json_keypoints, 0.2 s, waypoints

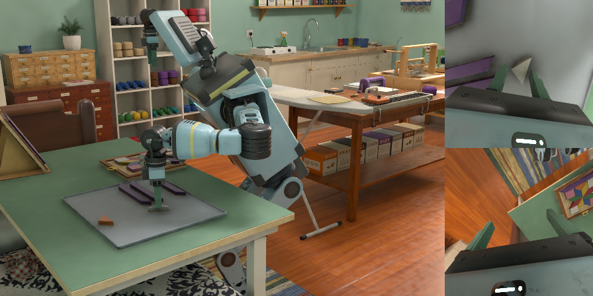R 293 -403 1196, 0 0 -100, 0 100 0, 110. L 428 439 855, 0 0 -100, 14 99 0, 46. Base. Camera 646 1889 1455, -28 -92 -28, -96 29 -1
{"right": {"points": [292.7, -402.8, 1315.9, 292.9, -467.8, 1195.8, 292.8, -337.8, 1195.9]}, "left": {"points": [427.8, 438.6, 975.1, 432.0, 471.2, 855.1, 423.1, 406.3, 855.1]}, "base": [0.0, 0.0, 0.000]}

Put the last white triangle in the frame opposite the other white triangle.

{"right": {"points": [292.5, -402.8, 1315.7, 292.7, -467.7, 1195.7, 292.7, -337.7, 1195.7]}, "left": {"points": [427.6, 438.7, 969.1, 432.0, 471.2, 849.1, 423.0, 406.3, 849.1]}, "base": [0.1, -0.4, 0.000]}
